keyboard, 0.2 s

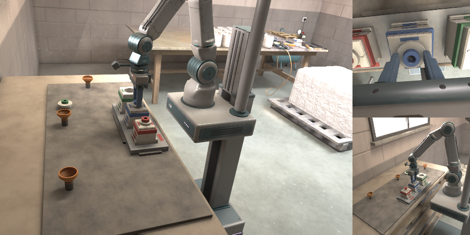R -103 479 1059, 0 100 0, -34 0 94, 41. Base. Camera 614, 5 45 89, 99 -10 0

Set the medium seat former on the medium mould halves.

> a2 r14 w1
